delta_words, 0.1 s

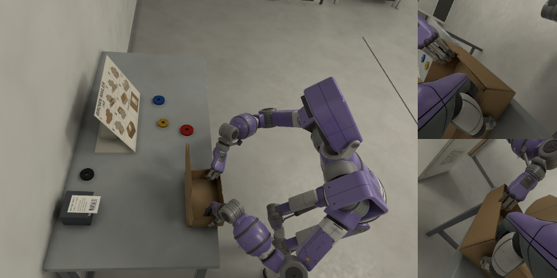R 142 1234 807, -39 92 -3, 1 -3 -100, 4, tips 15 39 122, 19 57 123, 4 59 124, -12 60 121. L 138 1243 570, -39 88 -26, -4 -29 -96, 3, tips 16 -38 123, 20 -58 125, 4 -55 124, -13 -52 121. Base. Camera 2054, 8 77 63, 99 -11 0

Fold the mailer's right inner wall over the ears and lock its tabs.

R down 15 tipaway 12 tipright 1 close 4t506531484i501486494m500492496r500493497 L down 2 away 1 tipaway 0 close 3t500463479i500523490m501509495r501505498 B500500500
